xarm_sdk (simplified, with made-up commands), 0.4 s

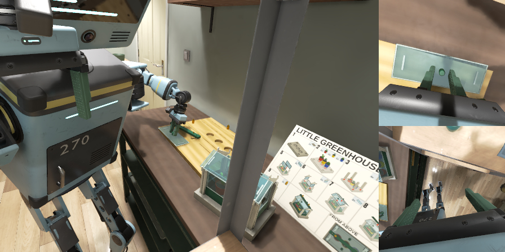R 367 -228 467, 0 0 -100, 0 -100 0, 110. L 91 513 45, -12 -23 -97, -89 46 0, 34. Base. Camera 657 -350 600, -43 79 -44, 86 50 7
right.set_servo_cartesian([366.7, -228.0, 466.5, -180.0, 0.0, 0.0])
right.set_gripper_position(850)
left.set_servo_cartesian([90.9, 512.9, 45.4, 179.7, -14.9, -117.4])
left.set_gripper_position(260)
base.move(0.0, 0.0, 0.0)

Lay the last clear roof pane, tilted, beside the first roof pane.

right.set_servo_cartesian([366.7, -228.0, 466.6, -180.0, 0.0, 0.0])
left.set_servo_cartesian([90.9, 513.3, 44.3, 179.7, -14.8, -117.4])
left.set_gripper_position(0)
